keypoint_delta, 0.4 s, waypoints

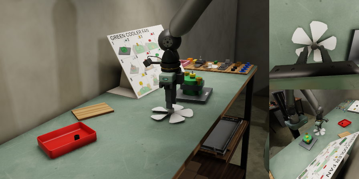R 107 358 869, 0 100 0, 42 0 91, 36. Base. Camera 404, -2 33 95, 100 7 0

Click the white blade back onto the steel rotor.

R500519500499500501499500501 B500500500
